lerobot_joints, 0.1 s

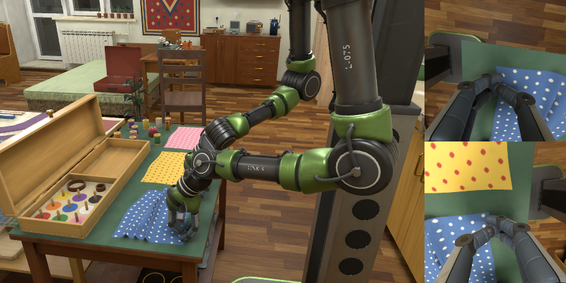R joints -42 -20 98 -34 -52 -123, 325 -64 772, 0 0 -100, -100 1 0, 0, tips 0 6 140, 12 -8 142, -12 -5 142. L joints -27 -25 101 -26 -44 -138, 330 131 773, -1 0 -100, 100 3 -1, 0, tips 0 -8 139, 12 5 142, -12 8 142. Torso joints 726. Base. Camera 173 804 1371, 11 -90 -42, -99 -13 1
{"right_j1.pos": -42.1, "right_j2.pos": -19.8, "right_j3.pos": 98.1, "right_j4.pos": -33.5, "right_j5.pos": -52.0, "right_j6.pos": -122.7, "right_grip.pos": 0, "right_thumb_x.pos": 0.0, "right_thumb_y.pos": 6.2, "right_thumb_z.pos": 139.6, "right_index_x.pos": 11.5, "right_index_y.pos": -8.2, "right_index_z.pos": 142.1, "right_middle_x.pos": -11.5, "right_middle_y.pos": -5.4, "right_middle_z.pos": 142.2, "left_j1.pos": -27.0, "left_j2.pos": -24.7, "left_j3.pos": 101.4, "left_j4.pos": -26.1, "left_j5.pos": -43.8, "left_j6.pos": -137.8, "left_grip.pos": 0, "left_thumb_x.pos": 0.0, "left_thumb_y.pos": -7.5, "left_thumb_z.pos": 139.1, "left_index_x.pos": 11.5, "left_index_y.pos": 5.3, "left_index_z.pos": 142.3, "left_middle_x.pos": -11.5, "left_middle_y.pos": 8.4, "left_middle_z.pos": 141.8, "t1.pos": 726.3, "forward.pos": 0.0, "left.pos": 0.0, "turn_left.pos": 0.0}

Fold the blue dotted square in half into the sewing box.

{"right_j1.pos": -42.2, "right_j2.pos": -20.1, "right_j3.pos": 98.9, "right_j4.pos": -33.3, "right_j5.pos": -52.6, "right_j6.pos": -123.0, "right_grip.pos": 0, "right_thumb_x.pos": 0.0, "right_thumb_y.pos": 23.2, "right_thumb_z.pos": 126.7, "right_index_x.pos": 11.5, "right_index_y.pos": -23.9, "right_index_z.pos": 132.4, "right_middle_x.pos": -11.5, "right_middle_y.pos": -20.2, "right_middle_z.pos": 132.9, "left_j1.pos": -26.9, "left_j2.pos": -24.9, "left_j3.pos": 102.4, "left_j4.pos": -25.7, "left_j5.pos": -44.4, "left_j6.pos": -138.4, "left_grip.pos": 0, "left_thumb_x.pos": 0.0, "left_thumb_y.pos": -24.5, "left_thumb_z.pos": 127.1, "left_index_x.pos": 11.5, "left_index_y.pos": 19.9, "left_index_z.pos": 133.1, "left_middle_x.pos": -11.5, "left_middle_y.pos": 22.7, "left_middle_z.pos": 132.1, "t1.pos": 726.3, "forward.pos": 0.0, "left.pos": 0.0, "turn_left.pos": 0.0}
